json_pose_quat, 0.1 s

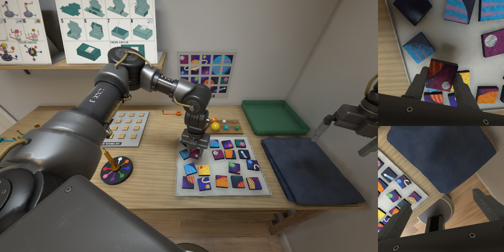R 589 -232 271, 0 0 -100, 0 -100 0, 110. L 480 202 78, 1 0 -100, 17 -99 0, 44. Base. Head 29 43. Camera 123 40 609, 64 35 -68, 48 -88 0
{"right": {"position": [0.589, -0.232, 0.271], "rotation": [0.000, 1.000, 0.000, -0.001], "gripper": 0.110}, "left": {"position": [0.480, 0.202, 0.078], "rotation": [0.001, -0.996, -0.084, -0.003], "gripper": 0.044}, "base": [0.000, 0.000, 0.000], "head": [0.499, 0.751]}

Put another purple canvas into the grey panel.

{"left": {"position": [0.469, 0.259, 0.083], "rotation": [-0.001, -1.000, -0.019, 0.001], "gripper": 0.041}}
